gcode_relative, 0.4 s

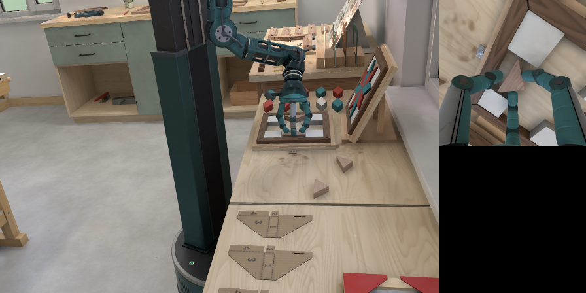R 273 17 39, 10 -25 -96, -38 88 -27, 36, tips 0 -27 152, 23 13 153, -23 13 153. Base. Camera 845 -1175 635, -54 73 -43, 83 55 -11

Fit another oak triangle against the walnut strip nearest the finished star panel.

G91 G1 X7.2 Y-17.4 Z0.5 A-1.0 B-0.4 C0.0 S36.0
